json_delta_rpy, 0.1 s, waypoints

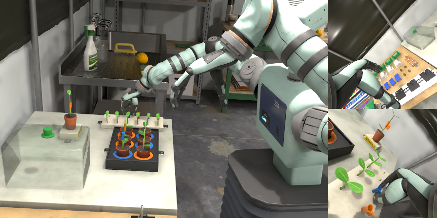R 504 -514 40, 0 0 -100, 99 -12 0, 9, tips 12 24 104, 13 55 105, 5 37 62. L 409 302 434, 0 0 -100, -100 0 0, 81, tips 13 10 103, 18 -89 104, 3 -90 105. Base. Camera 584 955 704, -14 -91 -40, -99 13 7

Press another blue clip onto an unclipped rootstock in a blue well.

{"right": {"position": {"x": 0.0, "y": 0.0, "z": 0.2}, "rotation": {"roll": 0.1, "pitch": -0.1, "yaw": 0.0}, "grip": 0.00, "thumb": {"thumb_x": 0.1, "thumb_y": 7.5, "thumb_z": 0.0}, "index": {"index_x": 1.2, "index_y": -8.0, "index_z": 0.1}, "middle": {"middle_x": 0.0, "middle_y": 0.0, "middle_z": 0.2}}, "left": {"position": {"x": 0.5, "y": 0.4, "z": 0.0}, "rotation": {"roll": 0.0, "pitch": -0.2, "yaw": 0.1}}, "base": {"forward": -0.1, "left": 0.5, "turn_left": 0.0}}
